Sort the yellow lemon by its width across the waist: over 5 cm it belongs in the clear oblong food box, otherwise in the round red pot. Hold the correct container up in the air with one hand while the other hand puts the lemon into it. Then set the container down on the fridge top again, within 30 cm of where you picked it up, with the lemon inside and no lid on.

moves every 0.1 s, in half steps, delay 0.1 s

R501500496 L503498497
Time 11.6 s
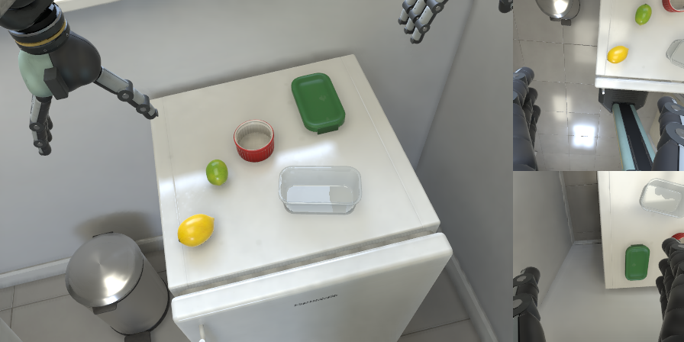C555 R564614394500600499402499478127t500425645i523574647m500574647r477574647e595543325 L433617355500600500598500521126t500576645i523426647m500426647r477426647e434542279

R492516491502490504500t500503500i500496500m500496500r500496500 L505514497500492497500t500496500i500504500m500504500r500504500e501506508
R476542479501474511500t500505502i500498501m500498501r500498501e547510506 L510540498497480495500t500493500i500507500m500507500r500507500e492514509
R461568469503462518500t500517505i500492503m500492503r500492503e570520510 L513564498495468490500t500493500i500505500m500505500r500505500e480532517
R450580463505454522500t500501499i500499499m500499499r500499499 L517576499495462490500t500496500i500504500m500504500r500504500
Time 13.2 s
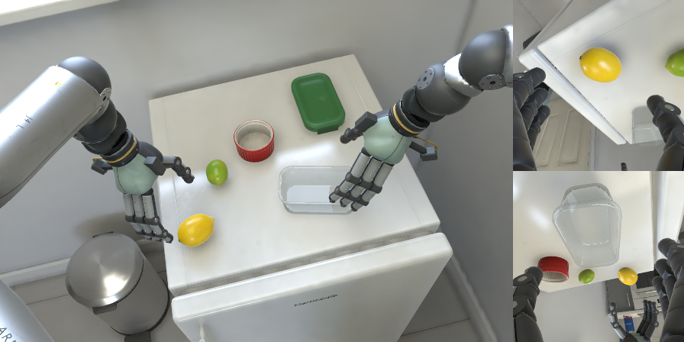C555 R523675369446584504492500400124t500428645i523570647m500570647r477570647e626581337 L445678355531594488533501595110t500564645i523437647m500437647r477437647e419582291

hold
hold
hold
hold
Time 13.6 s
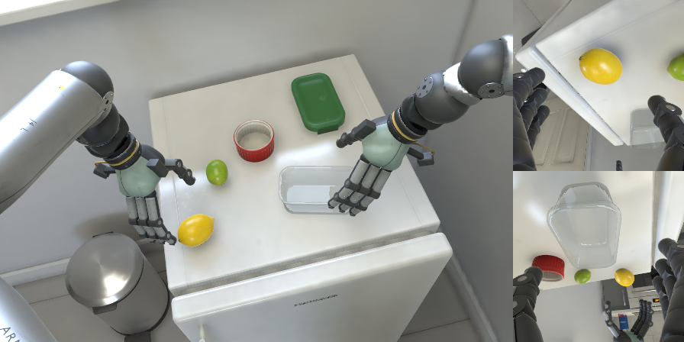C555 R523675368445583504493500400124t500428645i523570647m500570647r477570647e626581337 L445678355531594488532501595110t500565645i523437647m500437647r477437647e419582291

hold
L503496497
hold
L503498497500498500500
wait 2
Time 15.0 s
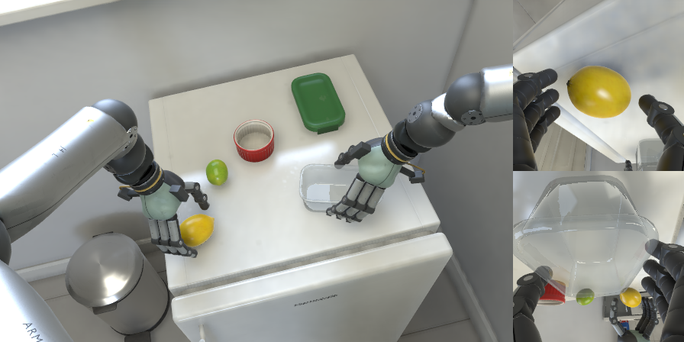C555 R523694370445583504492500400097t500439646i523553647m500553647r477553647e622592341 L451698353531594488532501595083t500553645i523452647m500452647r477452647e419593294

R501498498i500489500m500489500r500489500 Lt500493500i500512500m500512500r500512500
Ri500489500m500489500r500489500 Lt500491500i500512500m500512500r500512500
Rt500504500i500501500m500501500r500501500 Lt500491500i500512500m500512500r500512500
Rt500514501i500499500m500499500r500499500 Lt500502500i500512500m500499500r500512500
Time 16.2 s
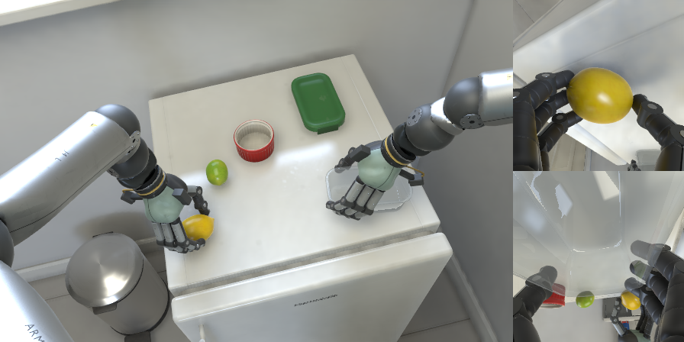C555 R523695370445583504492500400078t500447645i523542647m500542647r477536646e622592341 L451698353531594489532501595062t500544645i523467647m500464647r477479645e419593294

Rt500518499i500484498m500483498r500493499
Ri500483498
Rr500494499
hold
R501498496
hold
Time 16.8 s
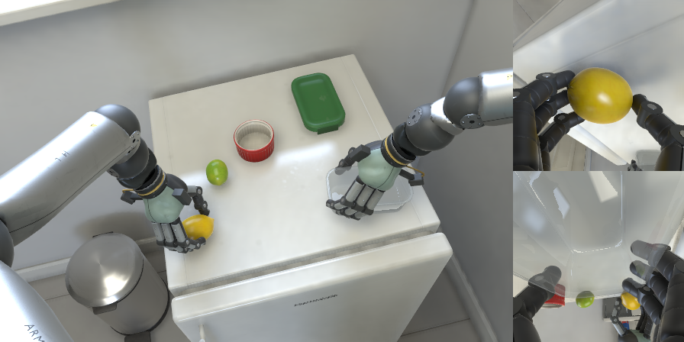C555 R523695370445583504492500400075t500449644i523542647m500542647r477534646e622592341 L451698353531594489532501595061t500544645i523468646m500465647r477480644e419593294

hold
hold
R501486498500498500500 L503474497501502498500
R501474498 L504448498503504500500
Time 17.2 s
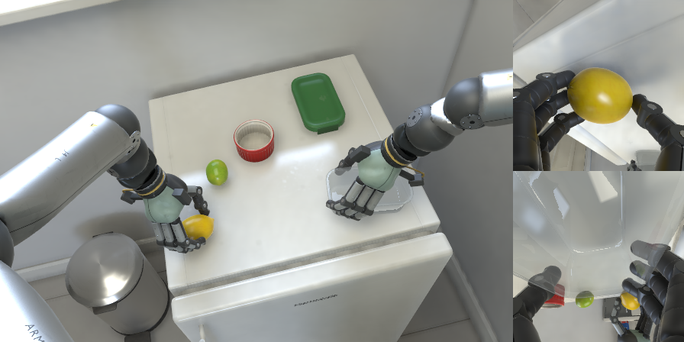C555 R523694370445583504493500400075t500449644i523542647m500542646r477533646e622592340 L451697353531594489533501594061t500544645i523468646m500465647r477480644e419593293

R500464497 L507422498506510500500
R500460494500498500500 L517410496506516500500
R496454492500496500500 L528398498508526499500
R492452491500496500500 L539396497513536500500
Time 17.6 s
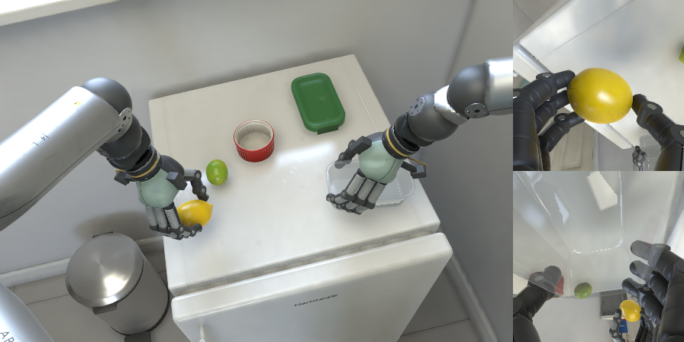C555 R523686369445583503495500400075t500449644i523542647m500542646r477533646e623587339 L454678353530595490544495590061t500544645i523468646m500465647r477480644e418582290

R486450488500494500500 L552406497516544500500
R483448483501490498500e484468500 L564414499517550501500
R475450476500488500500e479466500 L574430500517554501500
R468456473498488499500e475472502 L579444499517556501500
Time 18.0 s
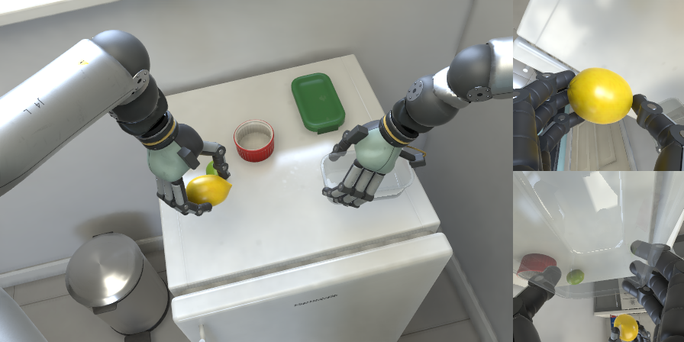C555 R519675366445583500501501400075t500449644i523542647m500542646r477533646e622580339 L467660354526596492573486566061t500544645i523468646m500465647r477480644e422570290

R468468470498488499500e473482504 L582460499517554501500
R468476470500488500500 L582468502517554501500
R468486470500488500500 L581478500514552502500e549472526
R471490473500490500500 L577486499514548502500e550474524
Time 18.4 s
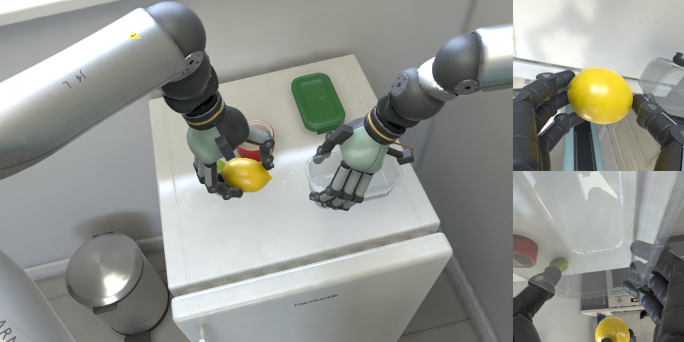C555 R511670360445583494510500401075t500449644i523542647m500542646r477533646e616577339 L484653354522597494594481530061t500544645i523468646m500465647r477480644e431563294

R477492478500492500500 L564492499512538502500
R480496480502492501500 L549494497509528502500
R488498490 L527496496504516501500
R497498495
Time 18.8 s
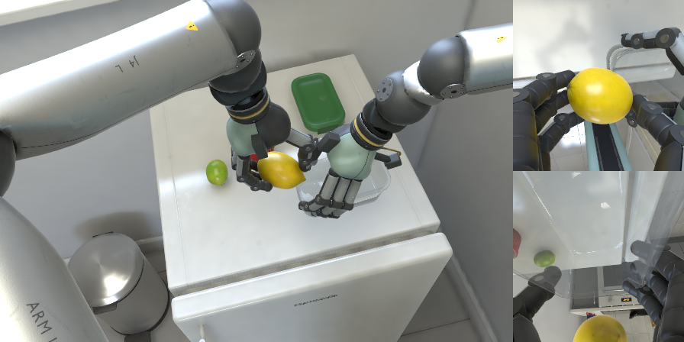C555 R507669356445583492515500401075t500449644i523542647m500542646r477533646e613577340 L495652354519598496598481507061t500544645i523468646m500465647r477480644e438560297

hold
L498498499
R501500498
R499516502
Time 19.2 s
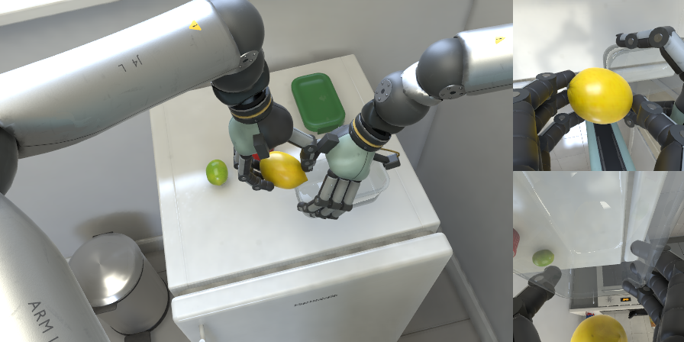C555 R507669356445583492515500401075t500449644i523542647m500542646r477533646e613577340 L495652354519598496598481507061t500544645i523468646m500465647r477480644e438560297

R495534503
R490548505
R489556507
R489562507
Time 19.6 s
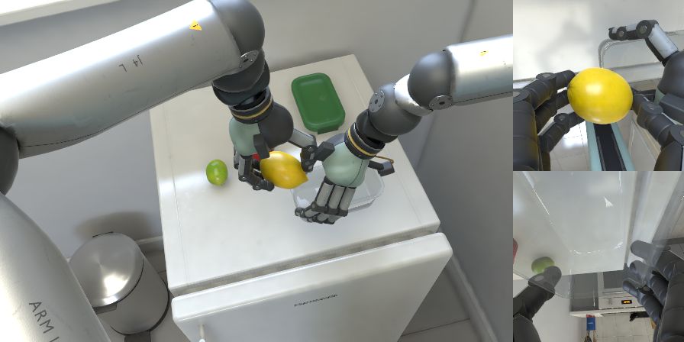C555 R505679358445583491515500401075t500449644i523542647m500542646r477533646e609584342 L495652354519598496598481507061t500544645i523468646m500465647r477480644e438560297

R491560508e471536509
R492554506
R493544505
R496534502
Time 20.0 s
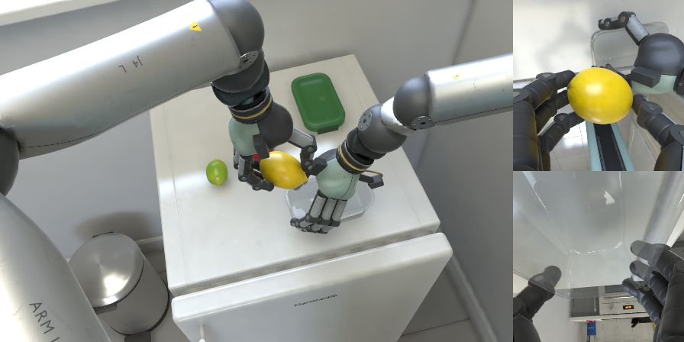C555 R503692360445583491515500401075t500449644i523542647m500542646r477533646e604591344 L495652354519598496598481507061t500544645i523468646m500465647r477480644e438560297

R497522500
R498512499
hold
R501500498
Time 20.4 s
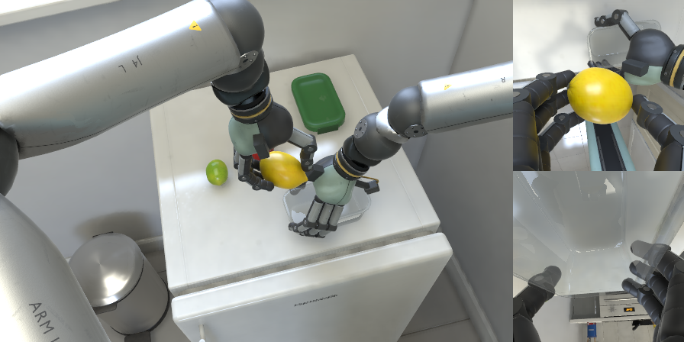C555 R503695360445583492515500401075t500449644i523542647m500542646r477533646e603593344 L495652354519598496598481507061t500544645i523468646m500465647r477480644e438560297

hold
Rt500513501i500487499m500488499r500497500 L501498498
Rt500504501i500496500m500496500r500499500
Rt500499500i500501500m500500501r500501500
Rm500501500
Rr500501500
Rt500501500i500501500m500500499r500501500
Rt500498500i500502500m500502500r500503500
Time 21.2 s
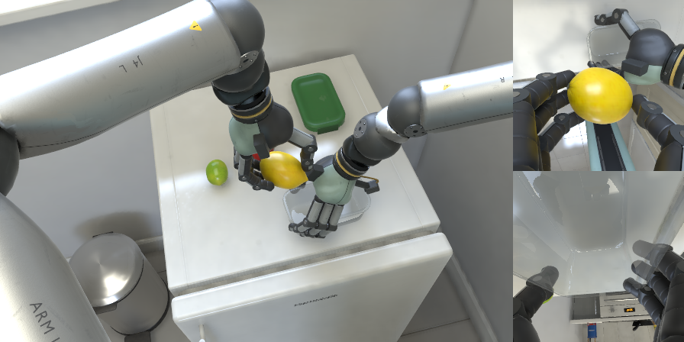C555 R503695360445583492515500401080t500447644i523545647m500544646r477535646e603593344 L495652354519598496598481507061t500544645i523468646m500465647r477480644e438560297

Rt500494500i500508500m500508500r500509500
Rt500490500i500513500m500513500r500515500
Rt500488500i500512500m500513500r500520500
Rt500489501i500511500m500512500r500519500
Ri500510500m500510500r500516500
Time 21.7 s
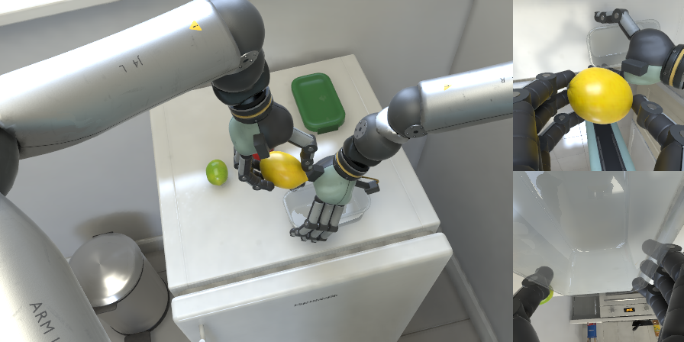C555 R503695360445583492515500401103t500437644i523557647m500557647r477552647e603593344 L495652354519598496598481507061t500544645i523468646m500465647r477480644e438560297

Rt500495501i500507500
Rt500498500
Rt500500499
Rt500502500
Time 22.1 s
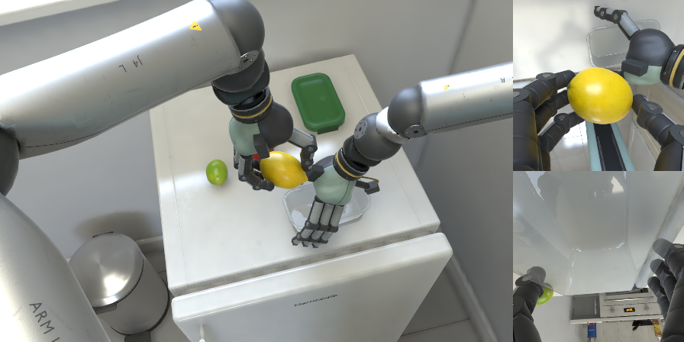C555 R503695360445583492515500401116t500431645i523565647m500565647r477564647e603593344 L495652354519598496598481507061t500544645i523468646m500465647r477480644e438560297

R504496498
R513486500
R526474504500498500500
R545464509500496500500
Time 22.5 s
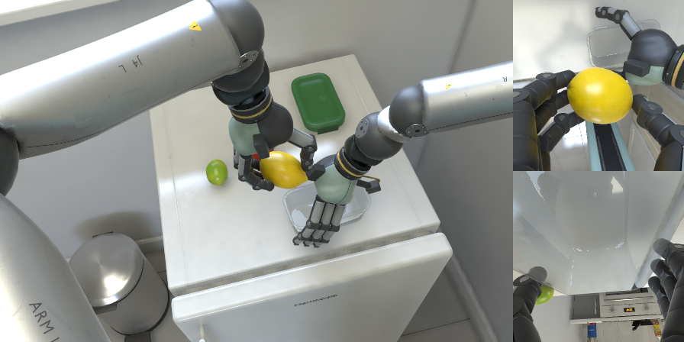C555 R504693360445583492515500401115t500433645i523565647m500565647r477564647e606591344 L495652354519598496598481507061t500544645i523468646m500465647r477480644e438560297

R559464511500496500500
R566472512500496500500
R568480513500494500500e553496487
R561486512500494500500e546504489
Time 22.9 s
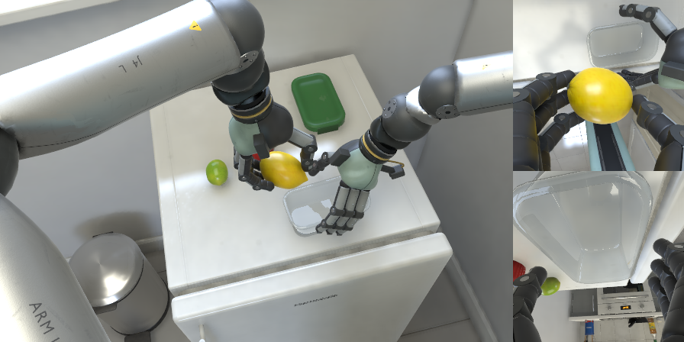C555 R517687363446583490519500402115t500433645i523565647m500565647r477564647e618587341 L495652354519598496598481507061t500544645i523468646m500465647r477480644e438560297

R548492509
R526496504
hold
hold
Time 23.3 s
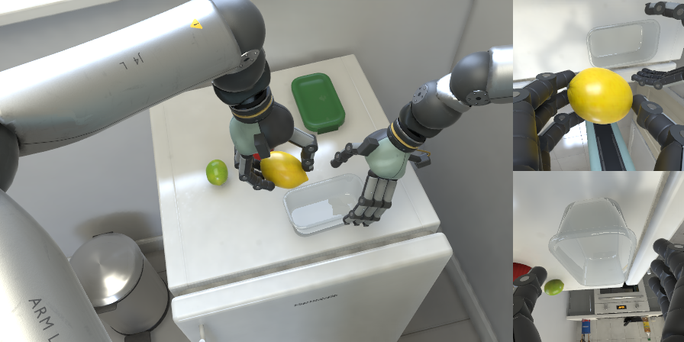C555 R526686365446583489521500402115t500433645i523565647m500565647r477565647e623587340 L495652354519598496598481507061t500544645i523468646m500465647r477480644e438559298

hold
Li500511498m500513497
R501498498
R501510498500496500500t500504500i500498500m500497500r500497500
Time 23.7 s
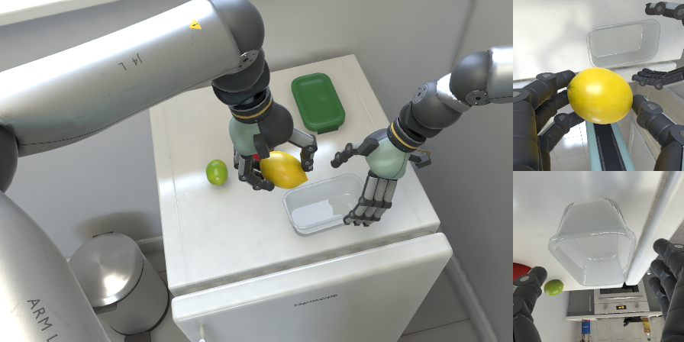C555 R526686365446583489521500402115t500433645i523565647m500565647r477565647e623587340 L495652354519598496598481507061t500544645i523468646m500465647r477480644e438559298

R503530497500492500500t500507500i500494500m500493500r500493500
R501542496500492500500t500510500i500491500m500490500r500490500
R501542496500492500500t500510500i500489500m500489500r500489500
R500528497500494500500t500508500i500489500m500489500r500489500
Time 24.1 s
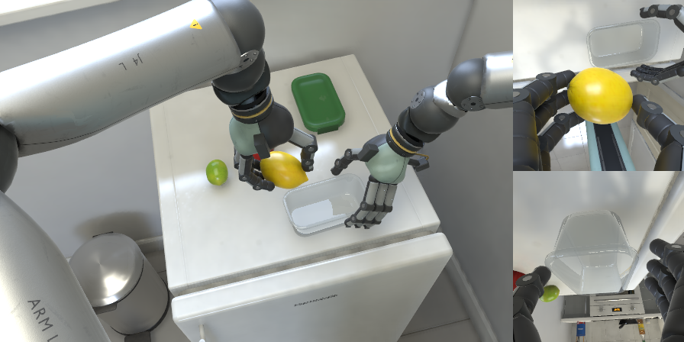C555 R526692365447583486526500403099t500440645i523558647m500557647r477557647e620592341 L495652354519598496598481507061t500544645i523468646m500465646r477480644e438559297

R500510497t500506500i500489500m500489500r500488500
Rt500506500i500489500m500489500r500488500
Rt500507500i500489500m500488500r500488500
Rt500495500i500489500m500490500r500501500
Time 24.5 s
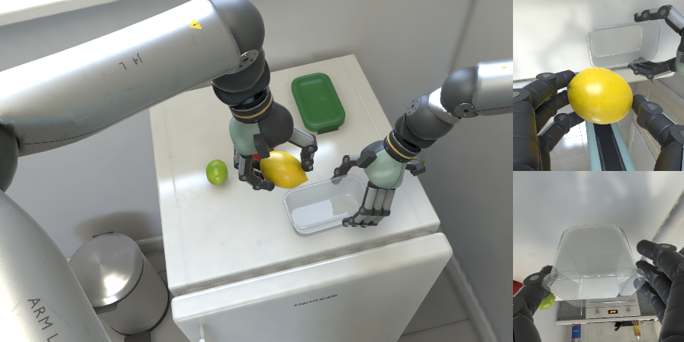C555 R526695365447583485527500404081t500446645i523545647m500544647r477547647e620593341 L495652354519598496598481507061t500544645i523468646m500465646r477480644e438559297

Rt500503501i500501500m500499500r500497500
Rt500512501i500500499m500498500r500494500
Rt500521500i500498499m500497499r500491499
Rt500518500m500494500
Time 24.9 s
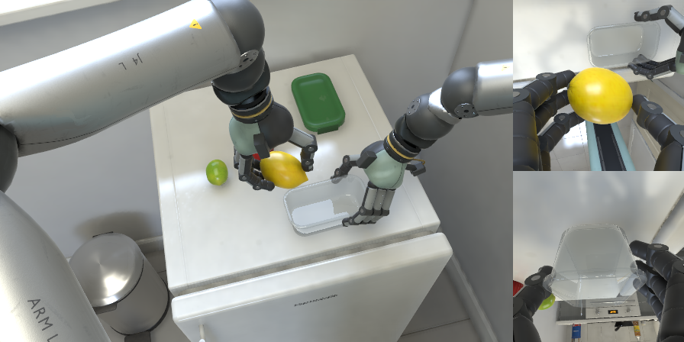C555 R526695365447583485527500404080t500446646i523541647m500544647r477547647e620593341 L495652355519598496598481507061t500544645i523468646m500465646r477480644e438559297

Rt500518499i500492500m500487499r500484499
Rt500515499m500485499r500481499
hold
hold
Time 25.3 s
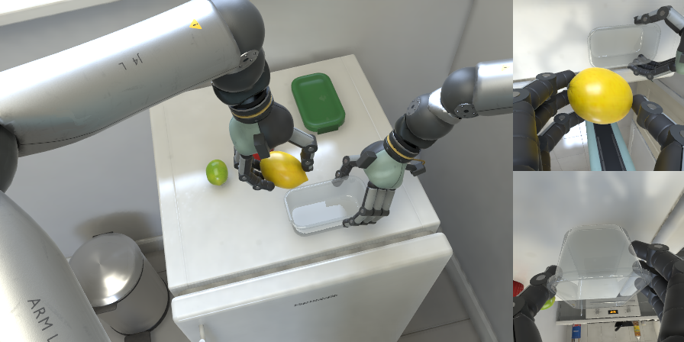C555 R526695365447583485527500404076t500451645i523539647m500544647r477548647e620593341 L495652354519598496598481507061t500544645i523468646m500465646r477480644e438559297

hold
hold
hold
R500476497
R498454496
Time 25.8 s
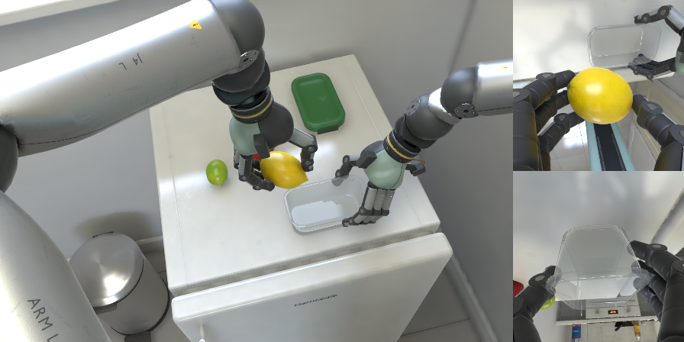C555 R526695365447583485527500404076t500450644i523539647m500544647r477547647e620592341 L495652354519598496598481507061t500544645i523468646m500465646r477480644e438559297

R491434495500502500500
R483424489500506500500e501458493
R467418483500508500500
R453426476500508500500
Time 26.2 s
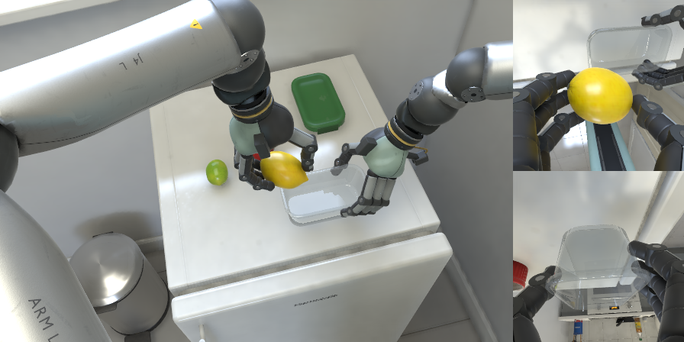C555 R523680364446583487524500403076t500450644i523539647m500544647r477547647e622583339 L495652354519598496598481507061t500544645i523468646m500465646r477480644e438560297

R442444472500510500500
R438464471500510500500
R445482472500508500500
R459492481500506500500
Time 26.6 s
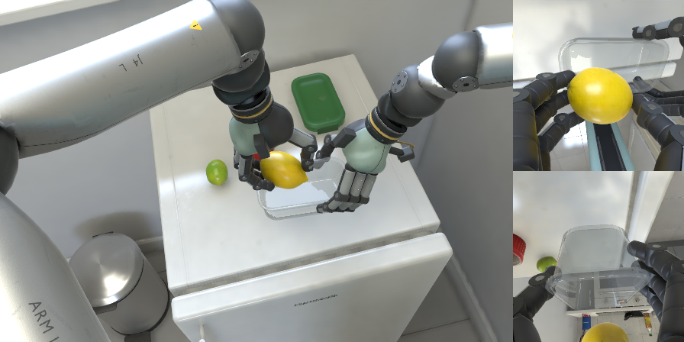C555 R511670358446583490518500402076t500450644i523539647m500544647r477547647e616580340 L495652354519598496598481507061t500544645i523468646m500465646r477480644e438560297

R479496488500504500500
hold
R501498496
hold
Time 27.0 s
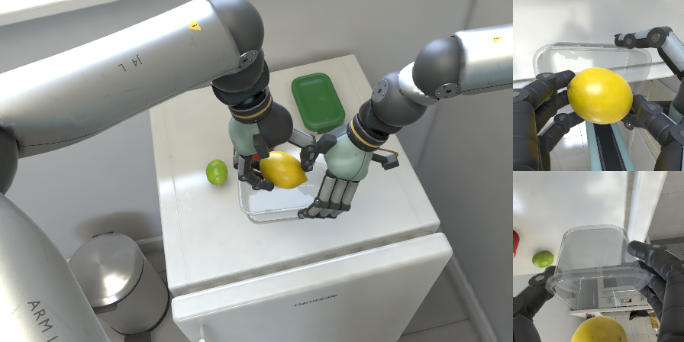C555 R507669356446584492515500401076t500450644i523539647m500544647r477547647e614580341 L495652354519598496598481507061t500544645i523468646m500465646r477480644e438560297

L500500497
L497518497503502500500
L495540496504504498500
L500552494507504498500
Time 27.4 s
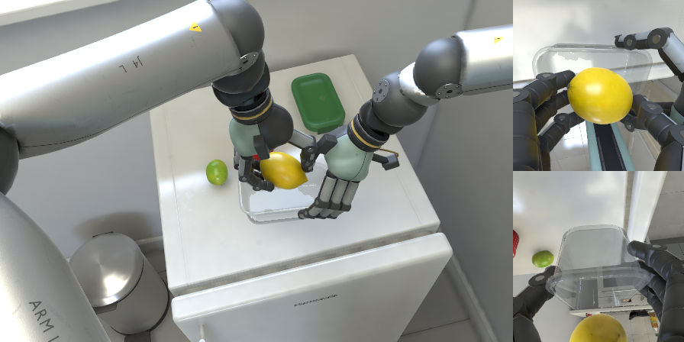C555 R507669356446584492515500401076t500450644i523539647m500544647r477547647e613580341 L495655354519598497598481506061t500544645i523468646m500465646r477480644e437562298

L504554495508506499500
L512550495507508501500
L518546494506508502500
L518534497506504502500
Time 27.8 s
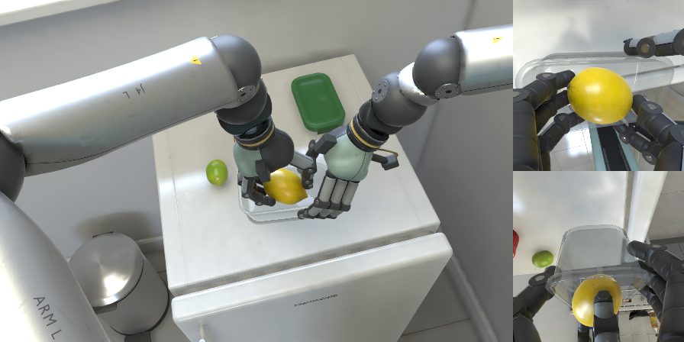C555 R507669356446584492515500401076t500450644i523539647m500544647r477547647e614580341 L496667354519598501598481500061t500544645i523468646m500465646r477480644e436568301

R501498498 L515524497506504502500
L508512496
hold
hold
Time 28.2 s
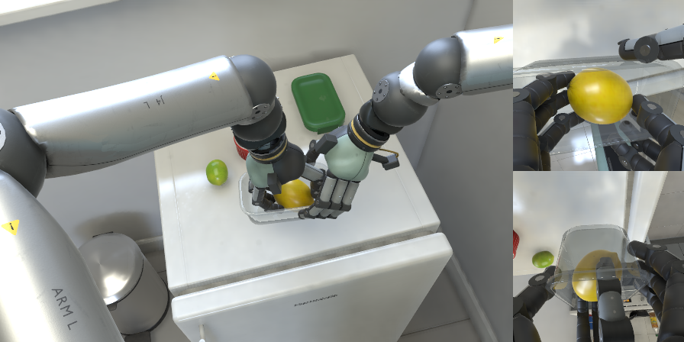C555 R507670356446584492515500401076t500450644i523539647m500544647r477547647e613580341 L499672354518598503598482497061t500544645i523468646m500465646r477480644e437569302

L500500497
Lt500488499i500509499m500510498
Lt500496500i500503500m500503500
Lt500501500i500499500m500499500
